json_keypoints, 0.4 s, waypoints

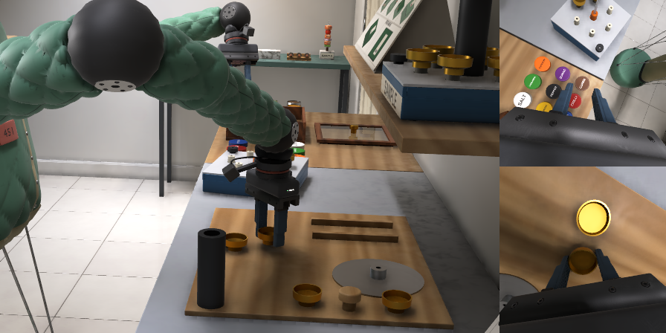R 687 -114 36, 0 0 -100, -62 79 0, 47. L 571 599 198, 11 -47 -88, -97 -25 1, 37. Base. Camera 712 -1442 547, -5 96 -27, 100 6 3
{"right": {"points": [686.9, -114.2, 156.3, 707.3, -139.9, 36.2, 666.2, -87.5, 36.4]}, "left": {"points": [557.7, 654.6, 302.8, 544.0, 591.6, 197.7, 598.9, 605.9, 197.3]}, "base": [0.0, 0.0, 0.000]}

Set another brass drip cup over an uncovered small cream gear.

{"right": {"points": [702.6, -37.7, 198.3, 717.1, -61.5, 78.3, 681.1, -19.2, 78.4]}, "left": {"points": [557.2, 655.6, 302.5, 543.7, 592.6, 197.4, 598.5, 606.9, 197.0]}}
